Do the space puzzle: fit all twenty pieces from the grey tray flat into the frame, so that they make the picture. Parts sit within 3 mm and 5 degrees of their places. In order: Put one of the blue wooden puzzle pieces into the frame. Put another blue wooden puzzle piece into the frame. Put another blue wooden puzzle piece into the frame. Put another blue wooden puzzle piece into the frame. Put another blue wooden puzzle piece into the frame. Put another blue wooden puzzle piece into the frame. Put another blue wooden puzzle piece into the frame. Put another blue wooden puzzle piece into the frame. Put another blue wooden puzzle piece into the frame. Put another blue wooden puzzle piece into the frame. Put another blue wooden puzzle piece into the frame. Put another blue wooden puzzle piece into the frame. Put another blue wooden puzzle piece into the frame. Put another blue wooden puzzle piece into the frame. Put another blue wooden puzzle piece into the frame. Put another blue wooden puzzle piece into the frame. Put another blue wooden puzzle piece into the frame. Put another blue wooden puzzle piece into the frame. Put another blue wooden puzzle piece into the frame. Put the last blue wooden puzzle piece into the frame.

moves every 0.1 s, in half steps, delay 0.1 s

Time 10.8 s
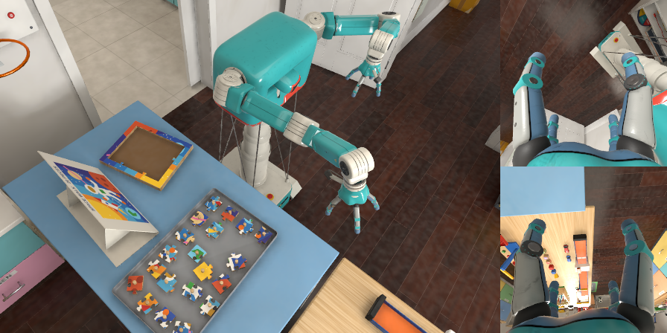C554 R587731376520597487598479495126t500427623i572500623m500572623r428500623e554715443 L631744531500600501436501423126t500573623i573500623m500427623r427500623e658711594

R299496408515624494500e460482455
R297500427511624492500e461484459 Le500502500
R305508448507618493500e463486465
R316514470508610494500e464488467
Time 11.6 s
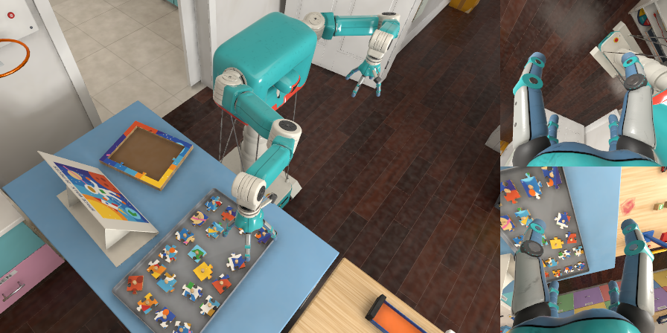C554 R509738358505599485483486402126t500427623i572500623m500572623r428500623e538708428 L631744531500600501436501423126t500573623i573500623m500427623r427500623e659712593

R399532534514566499500e477494485
R412526536513556501500e478490486
R428528537513546501500e483500490
R446520531510536500500e487500492
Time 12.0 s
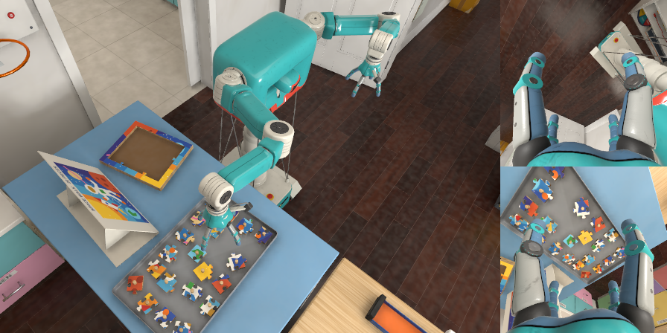C554 R488745366501600495440496420126t500427623i572500623m500572623r428500623e533707424 L631744531500600501436501423126t500573623i573500623m500427623r427500623e659712594

R459516525508528501500e488496494
R471510518506520501500e492498496
R485504511503510500500e496500498
hold
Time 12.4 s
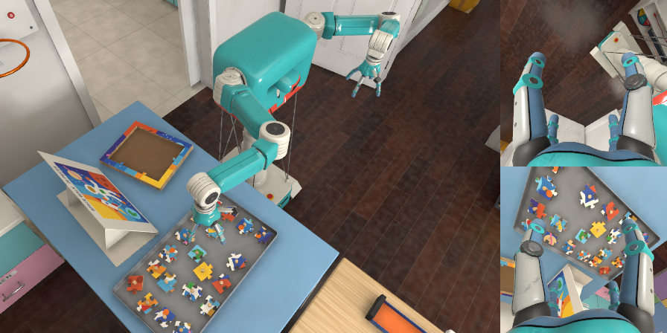C554 R481749371500600500426500433126t500427623i572500623m500572623r428500623e530706423 L631744531500600501436501423126t500573623i573500623m500427623r427500623e659712594

hold
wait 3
R498496501
R498494501
hold
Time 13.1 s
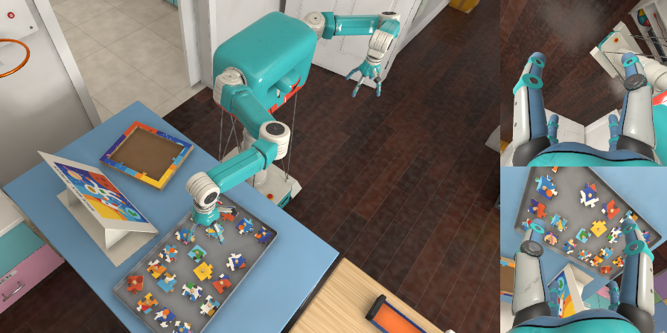C554 R480749371500600500426500433126t500427623i572500623m500572623r428500623e530706423 L631744531500600501436501423126t500573623i573500623m500427623r427500623e658711594

hold
hold
R498502501e502518499 L498502501
R498516501e500550493 L498516501e502526496
R498534501e500574490 L500532500e504544495
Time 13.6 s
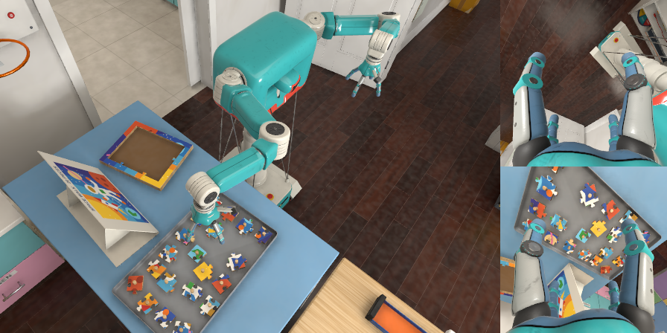C554 R480749371500600500426500433126t500427623i572500623m500572623r428500623e530707423 L631744531500600501436501423126t500573623i573500623m500427623r427500623e659712594

R500546500501500502500e499586491 L500546500e506556495
R501552502e499586491 L498550501e505558496
R500544503e497572492 L498542501e505550496
R497532502e497556492 L498534501e503540498
